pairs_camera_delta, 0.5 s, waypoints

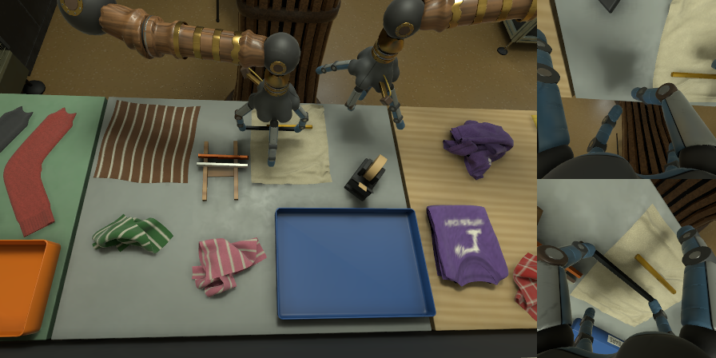R 6 -155 860, -7 38 92, 100 1 7, 144, tips 0 -83 179, 117 0 177, 0 81 179, -116 0 177. L 267 -237 866, -7 37 93, -64 69 -32, 32, tips 0 26 179, 146 0 157, 0 -26 179, -146 0 157. Base. Camera 800, 7 -37 -93

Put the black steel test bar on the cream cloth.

R: position x=+47 y=-12 z=+19 rotation rx=-0.1 ry=+0.3 rz=-0.7 grip=-15 thumb thumb_x=+0 thumb_y=+14 thumb_z=+0 index index_x=+0 index_y=+0 index_z=+0 middle middle_x=+0 middle_y=-20 middle_z=-1 ring ring_x=+0 ring_y=+0 ring_z=+0 | L: position x=+0 y=+0 z=+0 grip=+1 thumb thumb_x=+0 thumb_y=+0 thumb_z=+0 index index_x=+0 index_y=+0 index_z=+0 middle middle_x=+0 middle_y=+0 middle_z=+0 ring ring_x=+0 ring_y=+0 ring_z=+0 | base forward=+0 left=+0 turn_left=+0.0
